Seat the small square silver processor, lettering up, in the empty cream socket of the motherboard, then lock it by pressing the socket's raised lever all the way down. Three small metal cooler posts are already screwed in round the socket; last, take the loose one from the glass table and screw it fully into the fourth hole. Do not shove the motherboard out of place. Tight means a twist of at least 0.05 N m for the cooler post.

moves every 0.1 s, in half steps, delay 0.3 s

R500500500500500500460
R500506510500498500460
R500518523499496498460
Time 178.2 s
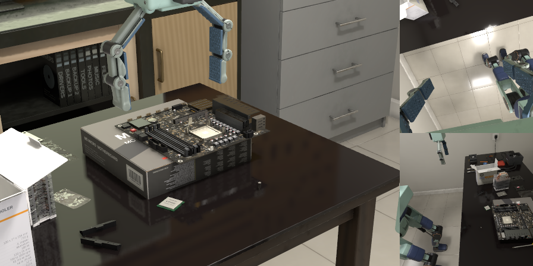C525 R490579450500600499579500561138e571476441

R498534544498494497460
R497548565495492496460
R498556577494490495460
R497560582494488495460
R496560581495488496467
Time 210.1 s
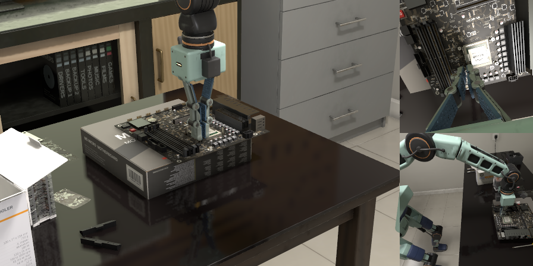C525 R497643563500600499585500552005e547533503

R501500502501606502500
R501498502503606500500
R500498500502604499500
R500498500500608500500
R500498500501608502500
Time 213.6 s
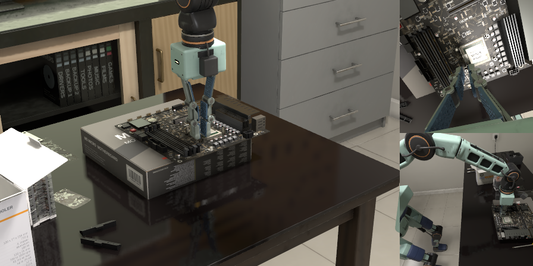C525 R497642563500600500581500558012e548532503

R500500500499402498500
R500502500499406498500
R500502500500410500500
R500504500500412500500
R500504500500434500488
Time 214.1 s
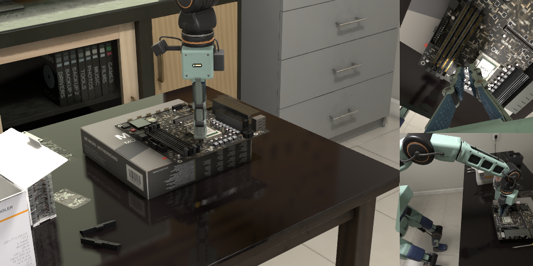C525 R497642563500600500496500600012e552532507

R500504500500468500500
hold
hold
hold
hold
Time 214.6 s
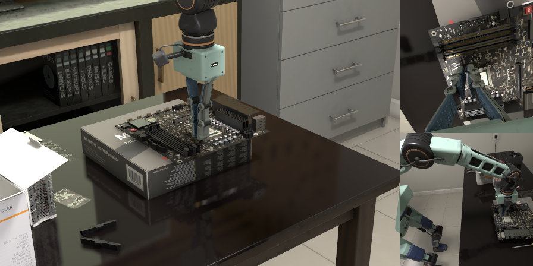C525 R497643563500600500436500577006e555533509

R500502500500516500500
R500502500500542500500
R500502500500568500500
R500502500500588500500
R500502500500600500500
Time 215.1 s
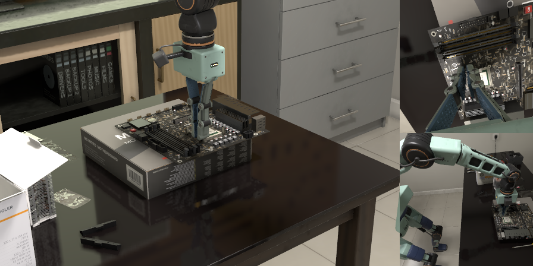C525 R497643563500600500440500580005e555533509

R500502500500602500500
R500502500501602502500
R500502500501602502500
R500502500500600500500
R500502500500602500500
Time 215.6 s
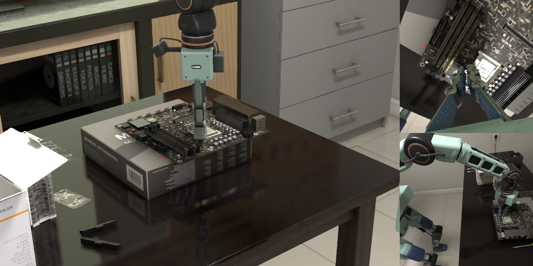C525 R497643563500600500527500596005e550532506

R500500500501604502500
R500500500501602502500
R500500500500602500500
R500500500500600500500
R500500500503600500500
